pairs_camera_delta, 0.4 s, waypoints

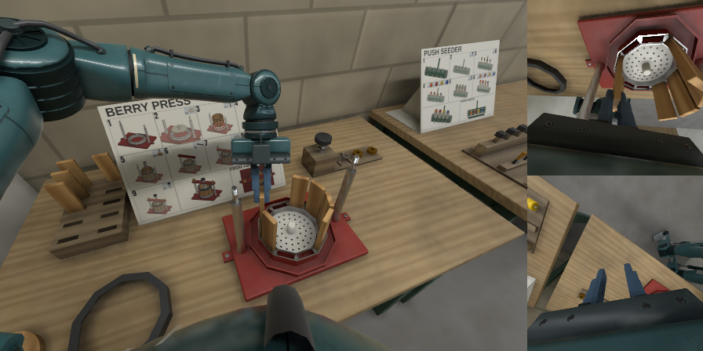R 526 -55 363, 0 73 68, -39 63 -68, 33. L -4 43 459, 2 96 26, 100 -2 3, 9. Base. Head 5 43. Camera 491, 0 -73 -68

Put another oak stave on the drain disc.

R: position x=+0 y=+0 z=+0 rotation rx=+0.0 ry=-0.2 rz=-0.2 | L: position x=+0 y=+8 z=+1 rotation rx=+2.7 ry=+0.0 rz=+0.0 grip=-9 | base forward=+1 left=+0 turn_left=+0.0
